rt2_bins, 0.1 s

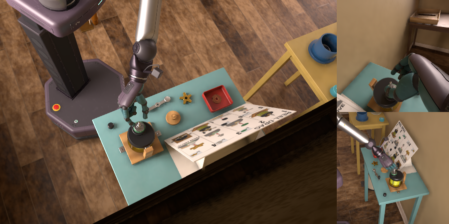R 522 -171 1011, 59 -22 -78, -34 -94 1, 19, tips 15 23 124, 15 71 126, 7 44 74, -10 40 66, -22 39 60. Base. Camera 686 -430 1891, -10 36 -93, 83 55 12

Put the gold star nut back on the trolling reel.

0 129 128 129 128 128 128 204 128 128 128 128 128 128 128 128 128 128 128 128 128 128 128 128 128 128
